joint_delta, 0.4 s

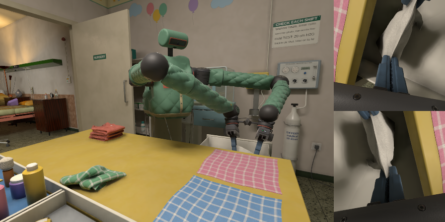R joints 94 -1 -116 108 63 -81 70, 595 209 802, 43 -14 -89, 62 -67 41, 3. L joints 76 67 -98 119 83 -48 -80, 663 283 802, 18 -42 -89, -74 54 -40, 2. Torso joints 648. Base. Camera 1330 -297 1143, -97 20 -16, 21 98 -2

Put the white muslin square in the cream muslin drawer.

R480482495493492515519497 L495518479506496502484498 B500500500
